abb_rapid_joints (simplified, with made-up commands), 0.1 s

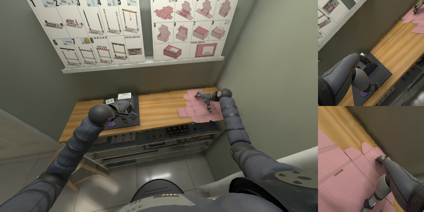R joints 25 28 4 74 37 -67 -27, 614 -421 816, 3 -6 -100, 97 23 1, 96, tips 11 -37 105, 20 131 106, 2 133 106, -13 130 104, -30 123 86. L joints 29 26 -36 128 19 -92 34, 488 100 957, 13 -4 -99, -96 26 -14, 61, tips 15 -9 124, 24 -85 126, 6 -85 125, -10 -40 66, -21 -39 60. Torso joints 713. Base. Head -9 49. Camera 125 -11 1422, 65 -10 -75, -15 -99 0
T_ROB_R: MoveAbsJ [25.5,28.1,3.8,73.8,36.9,-67.0,-26.7], v10, fine, tool0;
T_ROB_R: g_MoveTo 96.0;
T_ROB_R: Set_thumb [10.6,-36.7,105.0];
T_ROB_R: Set_index [20.3,130.6,106.4];
T_ROB_R: Set_middle [1.9,132.8,106.1];
T_ROB_R: Set_ring [-12.6,130.4,104.4];
T_ROB_R: Set_little [-30.1,122.7,86.2];
T_ROB_L: MoveAbsJ [28.5,26.5,-36.0,127.9,18.8,-91.7,34.4], v10, fine, tool0;
T_ROB_L: g_MoveTo 60.8;
T_ROB_L: Set_thumb [15.3,-8.9,124.3];
T_ROB_L: Set_index [23.8,-84.6,125.6];
T_ROB_L: Set_middle [5.8,-84.7,125.3];
T_ROB_L: Set_ring [-9.6,-39.7,66.4];
T_ROB_L: Set_little [-21.1,-38.9,59.8];
Set_torso [713.0];
Set_base [0.0,0.0,0.0];
Set_head [-8.7,48.8];

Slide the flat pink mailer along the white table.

T_ROB_R: MoveAbsJ [23.6,25.7,2.0,77.3,34.1,-67.7,-23.0], v300, fine, tool0;
T_ROB_R: Set_thumb [16.0,-35.8,106.2];
T_ROB_R: Set_index [21.1,130.1,107.2];
T_ROB_R: Set_middle [4.9,129.3,109.1];
T_ROB_R: Set_little [-30.3,124.9,83.4];
T_ROB_L: MoveAbsJ [28.8,26.3,-36.0,127.6,19.0,-91.8,34.3], v20, fine, tool0;
T_ROB_L: g_MoveTo 58.4;
T_ROB_L: Set_thumb [15.3,-13.2,124.3];
T_ROB_L: Set_index [23.8,-81.6,125.6];
T_ROB_L: Set_middle [5.8,-83.2,125.3];
T_ROB_L: Set_ring [-9.6,-40.3,65.4];
T_ROB_L: Set_little [-21.0,-38.9,59.7];
Set_head [-8.6,48.7];
